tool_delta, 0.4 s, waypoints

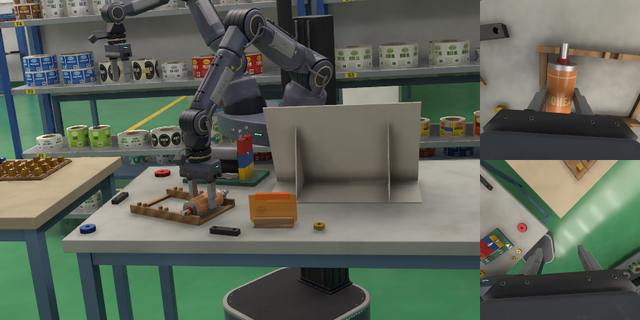R -440 243 2155, 0 100 0, -63 0 77, 70. L -141 532 1573, 0 100 0, -81 0 58, 50. Base. Camera 565, -2 26 97, 100 8 0

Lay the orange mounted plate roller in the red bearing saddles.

R500500500 L493503468500500495490 B500500500
